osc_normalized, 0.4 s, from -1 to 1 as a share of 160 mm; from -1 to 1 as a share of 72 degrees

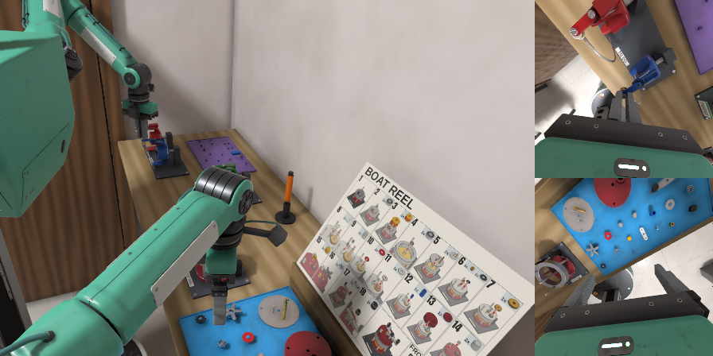R 517 -256 998, 0 0 -100, 0 -100 0, 110. L 214 514 942, 0 0 -100, 91 -40 0, 8. Base. Camera 530 -764 1536, 9 86 -50, 100 -6 8

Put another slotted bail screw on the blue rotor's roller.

[0.000, 0.000, 0.000, 0.000, 0.000, 0.000, -1.00, -0.001, -0.003, -0.033, 0.000, 0.000, 0.000, 1.00, 0.000, 0.000, 0.000]
